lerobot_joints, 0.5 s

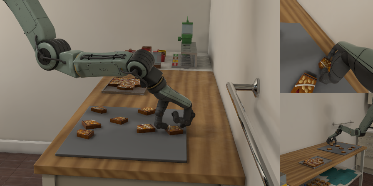R joints 38 29 68 26 -71 -47, 653 -319 20, 0 0 -100, 99 11 0, 25, tips 22 25 129, 22 86 131, 8 53 86, -13 49 76. Torso joints 685. Base. Camera 331 -1644 513, 15 95 -26, 99 -15 1
{"j1.pos": 37.8, "j2.pos": 29.1, "j3.pos": 68.2, "j4.pos": 26.3, "j5.pos": -71.1, "j6.pos": -46.8, "grip.pos": 22, "thumb_x.pos": 22.2, "thumb_y.pos": 25.2, "thumb_z.pos": 129.1, "index_x.pos": 22.2, "index_y.pos": 86.5, "index_z.pos": 130.5, "middle_x.pos": 8.2, "middle_y.pos": 52.7, "middle_z.pos": 86.1, "ring_x.pos": -13.2, "ring_y.pos": 48.6, "ring_z.pos": 76.2, "t1.pos": 684.9, "forward.pos": 0.0, "left.pos": 0.0, "turn_left.pos": 0.0}

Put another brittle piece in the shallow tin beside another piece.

{"j1.pos": 36.6, "j2.pos": 27.6, "j3.pos": 74.5, "j4.pos": 24.9, "j5.pos": -74.7, "j6.pos": -43.0, "grip.pos": 9, "thumb_x.pos": 22.2, "thumb_y.pos": 32.1, "thumb_z.pos": 127.0, "index_x.pos": 23.2, "index_y.pos": 79.4, "index_z.pos": 128.5, "middle_x.pos": 8.2, "middle_y.pos": 52.8, "middle_z.pos": 78.5, "ring_x.pos": -13.2, "ring_y.pos": 49.7, "ring_z.pos": 70.4, "t1.pos": 684.9, "forward.pos": -0.1, "left.pos": 0.0, "turn_left.pos": 0.0}
